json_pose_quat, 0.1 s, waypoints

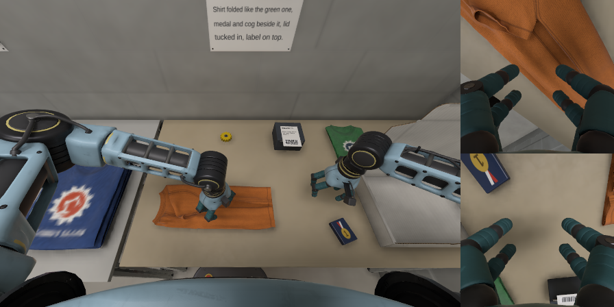R 366 -313 124, 0 1 -100, 18 98 1, 57, tips 19 -37 131, 19 37 131, -19 37 131, -19 -37 131. L 322 41 109, 0 0 -100, 73 -68 0, 42, tips 19 29 131, 19 -29 131, -19 -29 131, -19 29 131. Base. Head 0 54. Camera 126 -1 670, 58 0 -81, 0 -100 0
{"right": {"position": [0.366, -0.313, 0.124], "rotation": [0.000, 0.089, 0.996, 0.003], "gripper": 0.057, "thumb": [0.019, -0.037, 0.131], "index": [0.019, 0.037, 0.131], "middle": [-0.019, 0.037, 0.131], "ring": [-0.019, -0.037, 0.131]}, "left": {"position": [0.322, 0.041, 0.109], "rotation": [0.003, -0.918, -0.397, 0.000], "gripper": 0.042, "thumb": [0.019, 0.029, 0.131], "index": [0.019, -0.029, 0.131], "middle": [-0.019, -0.029, 0.131], "ring": [-0.019, 0.029, 0.131]}, "base": [0.000, 0.000, 0.000], "head": [0.000, 0.949]}

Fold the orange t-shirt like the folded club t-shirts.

{"right": {"position": [0.366, -0.327, 0.125], "rotation": [-0.001, 0.025, 1.000, -0.001], "gripper": 0.058, "index": [0.019, 0.036, 0.131], "middle": [-0.019, 0.038, 0.131], "ring": [-0.019, -0.036, 0.131]}, "left": {"position": [0.342, -0.025, 0.111], "rotation": [-0.001, -0.968, -0.251, -0.001], "index": [0.019, -0.030, 0.131]}, "head": [-0.001, 0.946]}
